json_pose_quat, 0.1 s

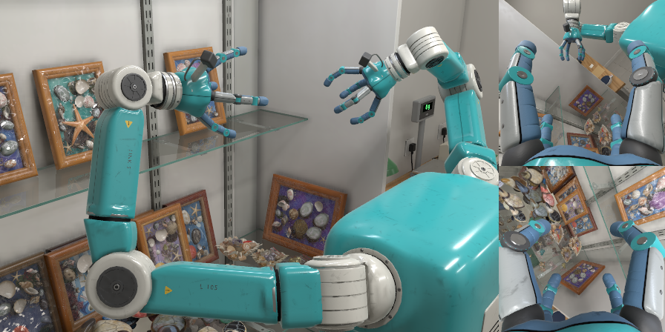R 317 -175 559, 75 30 -59, 43 -90 9, 94, tips 0 -56 123, 52 0 123, 0 52 123, -52 0 123. L 310 195 635, -20 -97 -15, -98 21 -2, 126, tips 0 73 123, 73 0 123, 0 -73 123, -73 0 123. Camera -346 929 837, 61 -72 -32, -76 -65 1
{"right": {"position": [0.317, -0.175, 0.559], "rotation": [0.061, -0.865, -0.219, -0.448], "gripper": 0.094, "thumb": [0.000, -0.056, 0.123], "index": [0.052, 0.000, 0.123], "middle": [0.000, 0.052, 0.123], "ring": [-0.052, 0.000, 0.123]}, "left": {"position": [0.310, 0.195, 0.635], "rotation": [0.503, 0.471, -0.593, 0.417], "gripper": 0.126, "thumb": [0.000, 0.073, 0.123], "index": [0.073, 0.000, 0.123], "middle": [0.000, -0.073, 0.123], "ring": [-0.073, 0.000, 0.123]}}

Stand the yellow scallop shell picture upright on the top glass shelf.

{"right": {"position": [0.345, -0.155, 0.519], "rotation": [0.021, -0.870, -0.235, -0.434], "gripper": 0.083, "thumb": [0.000, -0.049, 0.123], "index": [0.048, 0.000, 0.123], "middle": [0.000, 0.048, 0.123], "ring": [-0.048, 0.000, 0.123]}}
